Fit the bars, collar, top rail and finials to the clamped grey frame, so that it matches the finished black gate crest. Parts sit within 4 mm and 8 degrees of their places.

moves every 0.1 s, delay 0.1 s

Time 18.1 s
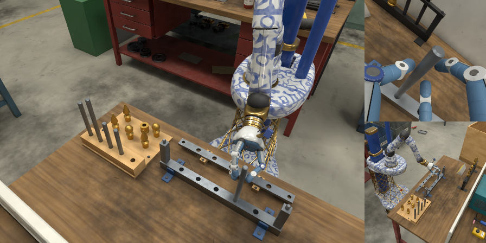C544 R541656356468537413406500534032t500475647i520512647m480512646e563561451

hold
hold
R505497512t500497500i504502500m497501501
R507495524
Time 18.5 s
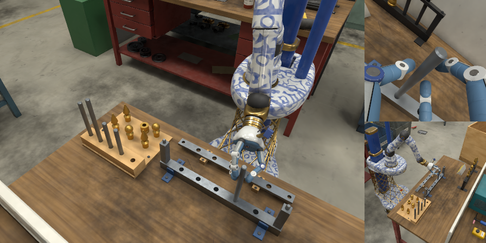C544 R541656356468537413406500534032t500475647i520512647m480512646e563561451

R498494527500502500500m497501500
R485496524500504500500
R472498525500505501500
R463498527500505501500
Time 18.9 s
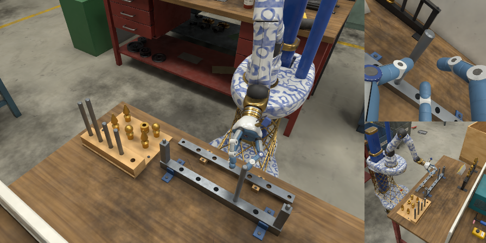C544 R540654366466537414407500537039t500472647i524514647m477513647e564557456

R458497527499505500500
R456498528499506500500
R456498528499506501500
R456497527499506501500
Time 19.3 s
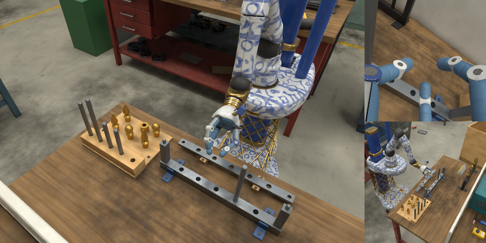C544 R521653379458536416410500544039t500472647i524514647m476514646e559556463

R454497527500508500500
R455498526500509500500
R455498525499510501500
R455499525498512502500
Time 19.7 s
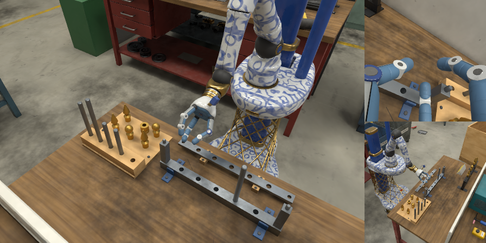C544 R501652391449535421416499554039t500472647i524514647m476514646e553556468

R455501523498514502500
R454504521499516501500
R452508520499516501500
R453510518499514502500
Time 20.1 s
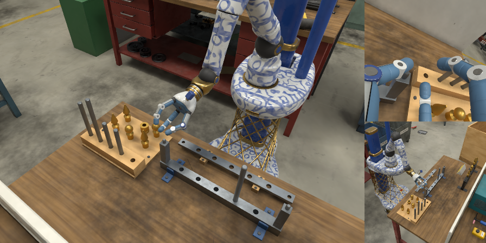C544 R480652401434532432428499570039t500472647i524514647m476514646e548559469

R454512515499512502500
R457511511499510501500e483518490
R465509503499507500500
R477506496500504500500
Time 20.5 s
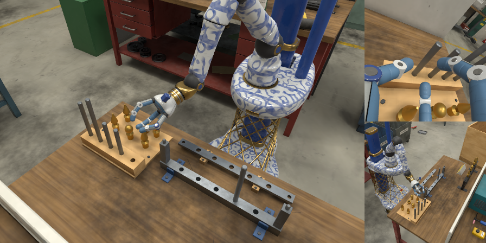C544 R459657408422530445442500582039t500472647i524514647m476514646e539566465

R488503495
hold
hold
hold
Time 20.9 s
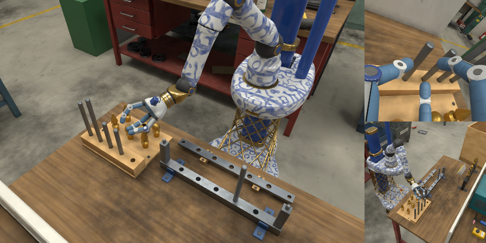C544 R452659407420530448445500584039t500472647i524514647m476514646e537569464

R500500500
R500500500
R496501497
R490503493499500500500
R487505490
R486504490
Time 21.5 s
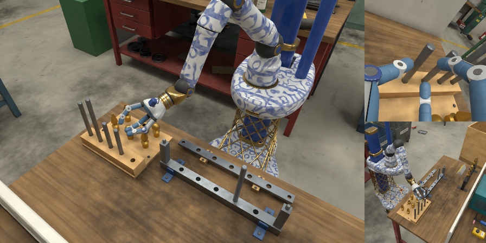C544 R450659406420529447445500584039t500472647i524514647m476514646e535571463

R487503492
R488502493
R491502494
R496501497
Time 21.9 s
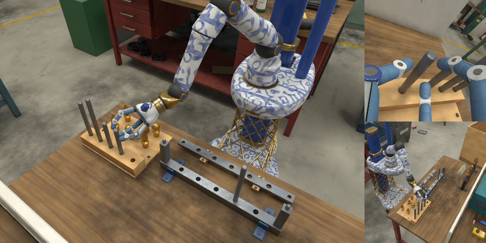C544 R445661402420529447445500584039t500472647i524514647m476514646e532575461

hold
hold
Rt500506500i496498500m504498500
hold
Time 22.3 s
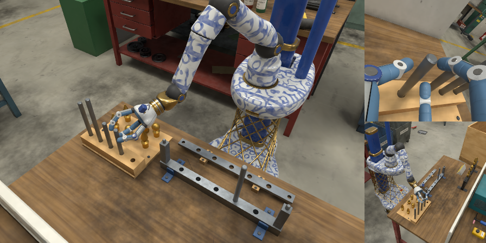C544 R444661401420529447445500584039t500473647i524514647m476514646e532576461

Rt500506500i496498500m504498500
Rt500506500i496497500m504498500
Rt500506500i496497500m504498500
Rt500506500i495497500m504498500
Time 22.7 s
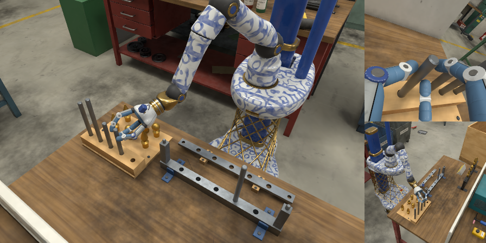C544 R444661401420529447445500584026t500481647i519511647m481511647e532576461

Rt500500499i499500500m504497500
Rt500504498i496497498m503498498
Rt500510495i490493494m509494495
Rt500515493i484490491m514491491
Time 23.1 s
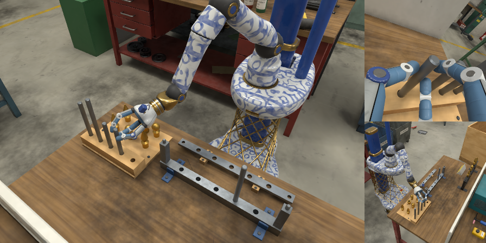C544 R444661401420529447445500584021t500482647i517510647m484510646e532576461

Rt500516493i485489491m514490492
Rt500515493i489490493m510490494
Ri493490495m505490496
Ri494489495
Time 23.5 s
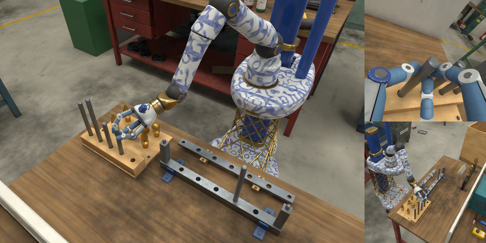C544 R444661401420529447445500584012t500483647i510509644m491509643e532576461

hold
R500493500m504489496
R500481500i495488494m503489496
R501470499500499501500
R504467498
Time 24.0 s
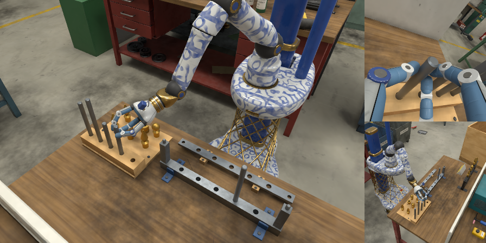C544 R444656401420529447445500583012t500483647i510508644m490508643e534573462

R511471494500498500500t500517492i496489496m502489497
R521478487500496500500
R531483481500494500500t500517491i498489496
R538485476500494500500
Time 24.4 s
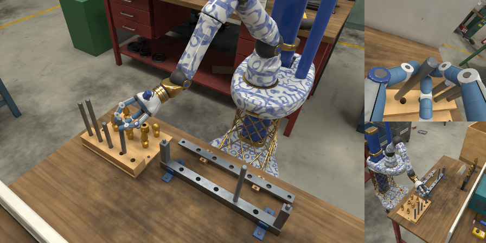C544 R451645397423529444441500581012t500482647i510507644m490507643e541565465

R541486473500494500500
R543486471500494500500t500518491i498489497m501489498
R544487471500494500500
R543489472501494500500i499489497m500489498
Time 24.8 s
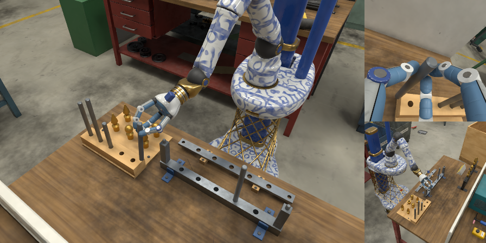C544 R469639385428529437434500575013t500482647i510507644m490507644e550560464

R543490472501493500500
R543490472500493500500
R543490471500493500500
R543491472500493500500
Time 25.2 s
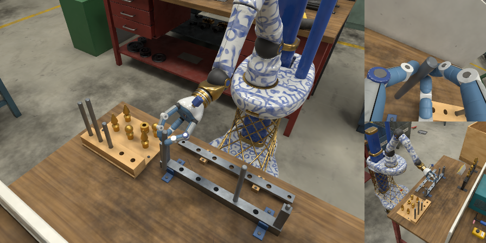C544 R489635372435530430427499568013t500482647i510507644m490507644e559556463

R544492473500492500500
R545492473500492500500e517497494
R545493473501491500500t500519490m500489497
R545494475501491500500
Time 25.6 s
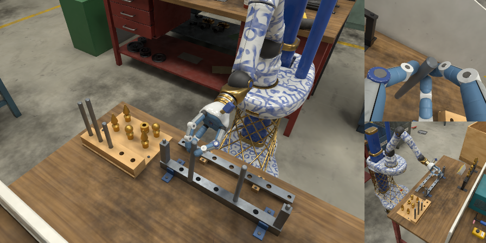C544 R509631359444530423419499559013t500482647i510507644m490507644e566554461

R546494477500490500500
R548494479500489500500
R549496482500489500500
R550500485500489500500
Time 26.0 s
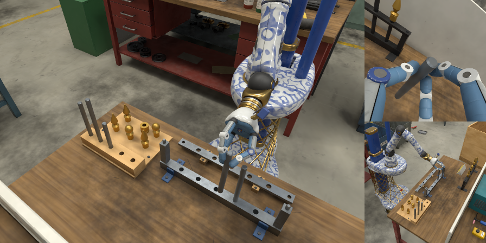C544 R531629349456531416411498546013t500482647i510507644m490507644e571553460

R547508490501488500500
R543519495501488500500
R533529498500491500500
R522539500500493500500
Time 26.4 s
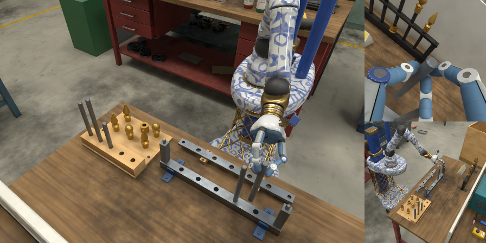C544 R551635345470532410405497531013t500482647i510507644m490507644e573554457

R512540501500495500500
R505533501500497499500
R502521501
R500508501500499500500
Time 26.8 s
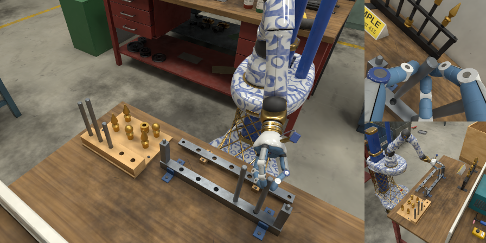C544 R556651345476532408403498525013t500482647i510507644m490507644e569562447

hold
hold
R500499500
R500500501
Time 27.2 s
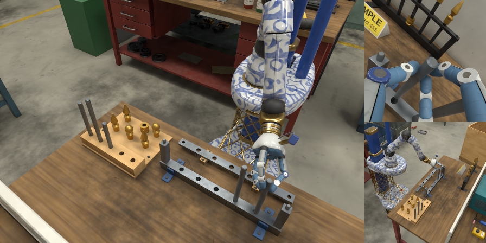C544 R556652345476532408403498524013t500482647i510507644m490507644e568563446

R501501503
R501502504
R501503504
R500503503
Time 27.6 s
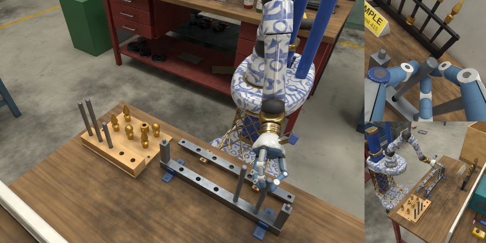C544 R556653346476532408403498524013t500482647i510507644m490507644e568563446

R500503503
R500504502
R500504501
R500504500
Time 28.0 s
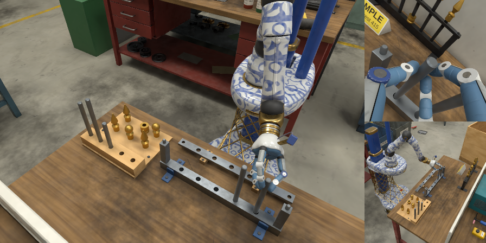C544 R556655347476532408403498524013t500482647i510507644m490507644e567564445

R500504500501500500500
R500504499
R500504499501500499500
R499504499501500499500
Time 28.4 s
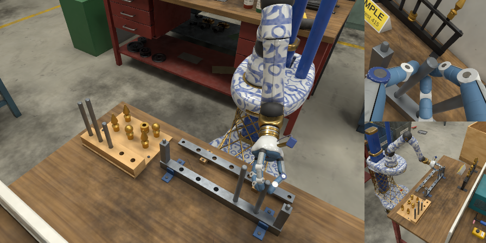C544 R556657347476533409403497524013t500482647i510507644m490507644e567565444

R499504499502500500500
R499504498
R499504498501500499500
R499504499501500499500
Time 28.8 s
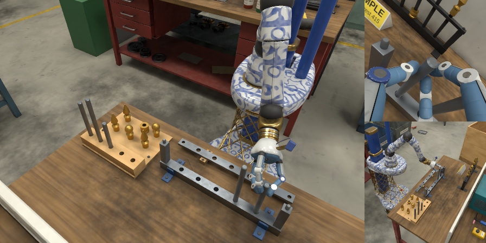C544 R556660346477535409403498524013t500482647i510507644m490507644e566566443

R500504499502500499500
R500503499
hold
hold
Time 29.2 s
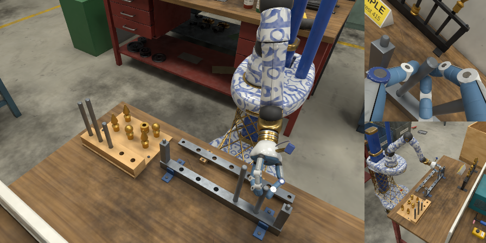C544 R556661345477537410403498524013t500482647i510507644m490507644e566567442

hold
R500501500t500510496i499496499m501496499
Rt500499500i499500500m501500500
R500500500i501500500m499500500
Rt500499500i502500500m498500500
Rt500499499m497500500
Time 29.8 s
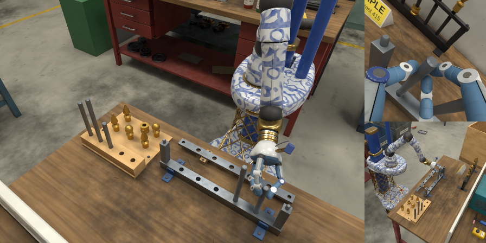C544 R556661345477537410403498524015t500480648i511508645m490508644e566567442

Rt500498499i503501499m496501500
R500500500t500495499i507503500m491503501
Ri507503501m491504502
Rt500498500i506503502m494503502
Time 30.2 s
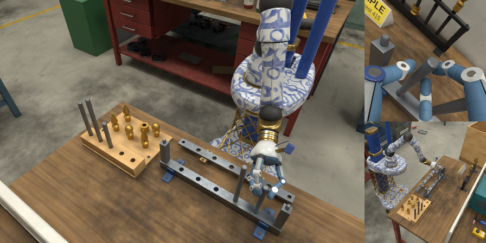C544 R556661345477537410403498524025t500476647i516510644m484510644e566567442

hold
Rt500501500i502501501m499500501
Rm499500501
hold
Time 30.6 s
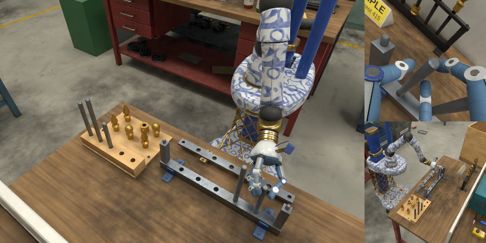C544 R556661345477537410403498524032t500475647i520512646m479512646e566567442

hold
hold
hold
R503497512t500498500i502501501m499501500
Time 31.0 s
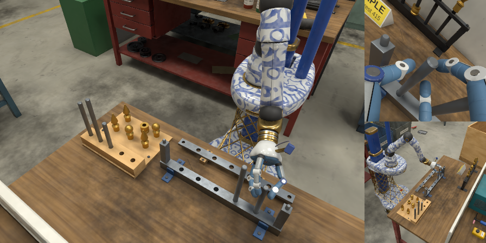C544 R556661345477537410403498524032t500475647i520512646m479512647e566567442

R505494524500501500500t500497500i504501501m497502500
R503492531500503500500i503501500
R496492533500504501500m498501500
R483492533499506501500
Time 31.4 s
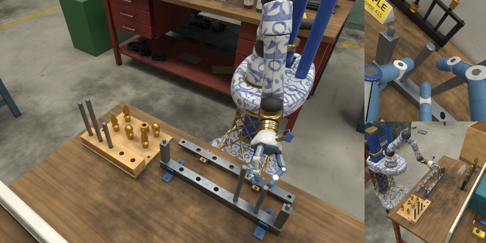C544 R557659356475537411404498527038t500473647i523513647m476514647e568563446

R471492532499508500500
R463493528499509500500
R458493526499510501500
R455493524499510501500
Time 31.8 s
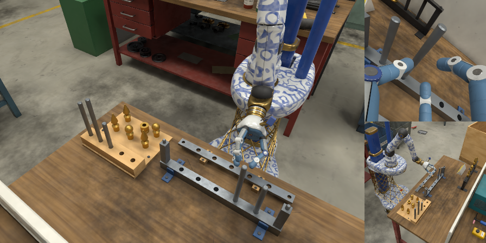C544 R543656370464536414407498538039t500473647i524513646m476514647e566558454

R455494522500509500500
R454495521499509500500
R454496521499510501500e493499507
R454497521499510501500
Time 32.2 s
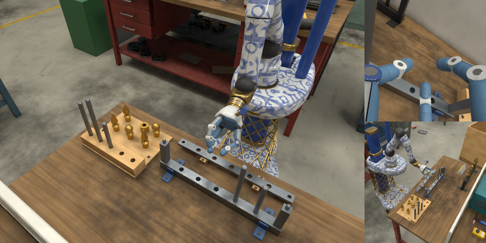C544 R522653380452534419414498550039t500473647i524513646m476514647e562556460

R455497522499510501500
R454498523499510500500
R454499522499509500500
R455500523499509501500
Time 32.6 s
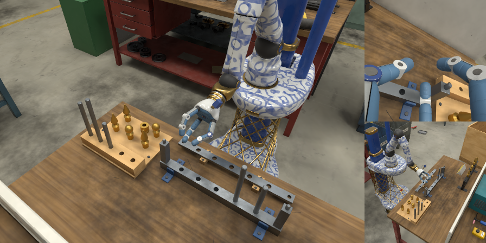C544 R501652390441533426422499562039t500473647i524513646m476514647e558556463

R455501524500509501500
R456502524500509500500
R455502524499510500500
R456504523499509501500
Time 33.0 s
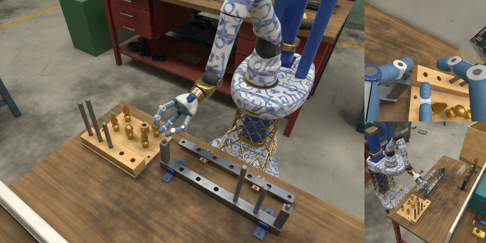C544 R481653400431532435431499572039t500473647i524513646m476514647e551559465

R456505524499509501500
R455506524499509501500
R455507522499509501500
R456508518499509500500
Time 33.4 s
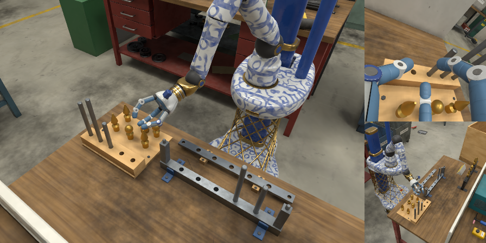C544 R460655411423530444441499581039t500473647i524513646m476514647e543563466

R459509513499509500500e485516493
R467507505500507501500
R478505496
R489503496500502500500
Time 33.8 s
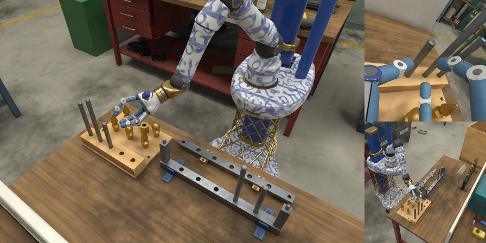C544 R444658415417529453450499587039t500473647i524513646m476514647e535570464

R496501498
hold
hold
R494501496
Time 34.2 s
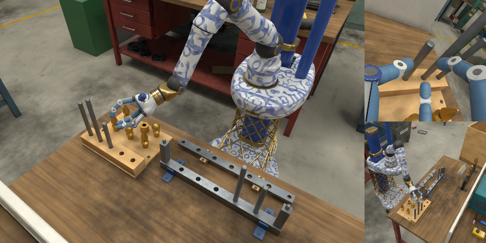C544 R442659415416529454451500587039t500473647i524513646m476514647e534572463

R487503491500499500500
R484503490
R486503492
R488502492
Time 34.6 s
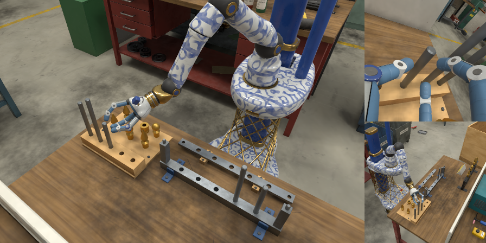C544 R436660411417529453451500587039t500473647i524513646m476514647e532575462

R489503493
R493501496
hold
hold
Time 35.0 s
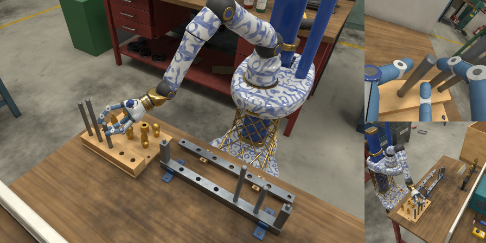C544 R432661409417529453451500587039t500473647i524513646m476514647e530578461

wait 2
Rt500505500i496498500m505497500
hold
Rt500505500i496498500m505497500
Rt500505500i496498500m505497500
Rt500505500i496498500m505497500
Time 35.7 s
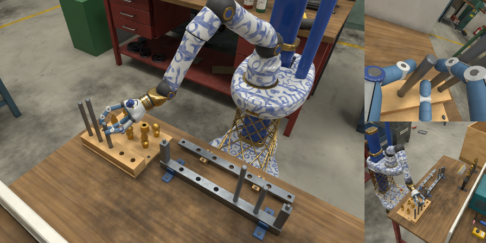C544 R432661409417529453451500587030t500477647i520512646m480511647e530578461

Rt500505500i496498500m505497500
Rt500501500i496497500m505497500
Rt500504498i497497498m504497498
Rt500509496i491494495m510494494
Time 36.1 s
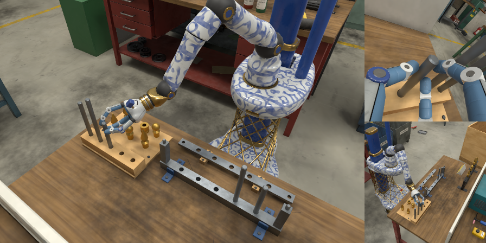C544 R432661409417529453451500587021t500481647i517510647m485509648e530578461

Rt500515493i486491491m514491490
Rt500516492i486490491m513490491
Rt500516492i489490493m509490494
Ri493490495m506490496
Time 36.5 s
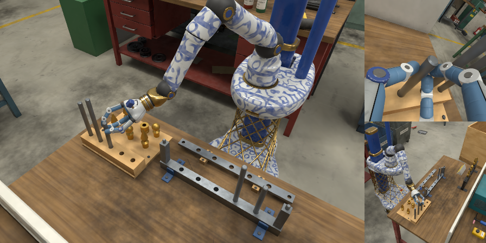C544 R433661409417529453451500587012t500482647i510509644m493508643e530578461

Rt500515493i496489496m505490496
Rm505489496
R500493500
R500481500t500516492i497488496m504489496
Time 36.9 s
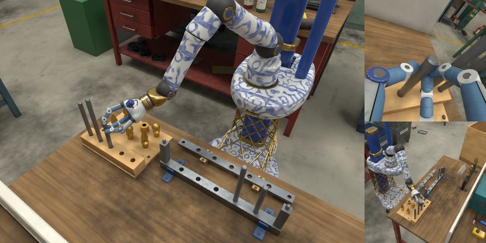C544 R432661409417529453451500587011t500482647i508508643m493507644e530578461

R501472500
R502468500
R506469497499498500500i498488496m503488496
R515474493500497500500
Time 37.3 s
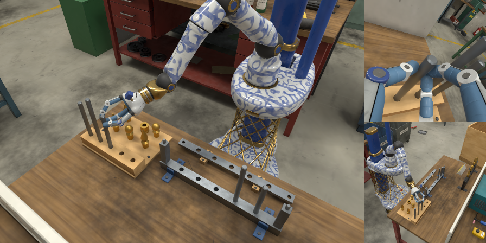C544 R433651409417530453451500587011t500481647i509508644m493507644e534572464

R525478488500496500500
R533478480500494500500t500518491i499489496m501488496
R537483476500493500500
R540489471500493500500i500488497m500488497
